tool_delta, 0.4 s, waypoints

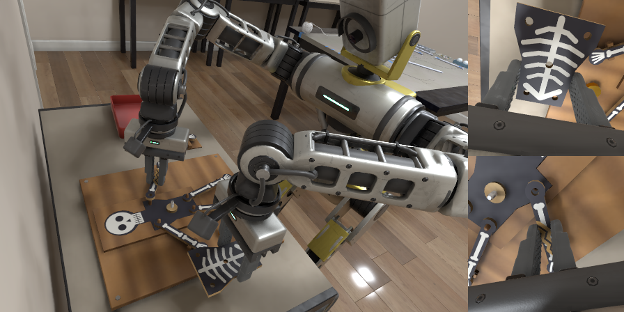R -84 442 483, 0 100 0, -100 0 4, 13. L 76 411 292, 0 100 1, -49 -1 87, 55. Base. Camera 483, 11 59 80, 98 -18 0

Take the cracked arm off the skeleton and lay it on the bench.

R475540487500500520487 L500500500501501500490 B500500500
